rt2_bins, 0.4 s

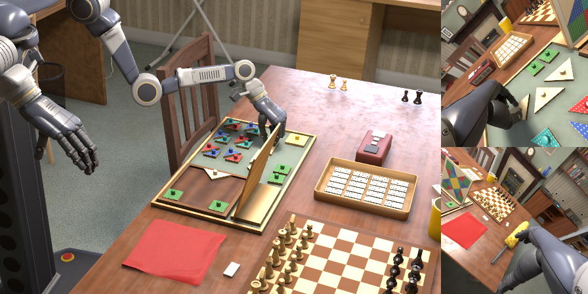R 324 -449 362, 0 0 -100, 100 0 0, 96, tips 15 -12 123, 21 106 124, 4 106 125, -13 107 122, -28 104 102. L 619 297 36, 0 0 -100, -96 27 0, 3, tips 15 -33 124, 16 -59 126, 6 -44 74, -10 -40 66, -21 -39 60. Base. Camera 873 -1413 1024, -20 84 -51, 97 25 2

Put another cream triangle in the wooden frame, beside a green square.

0 128 128 128 128 128 128 0 128 128 128 128 128 128 128 128 128 128 128 128 128 128 128 128 128 126 128 128 128 255 128 124 127 128 132 127 128 128 126 128 128 126 128 128 127 128 128 128
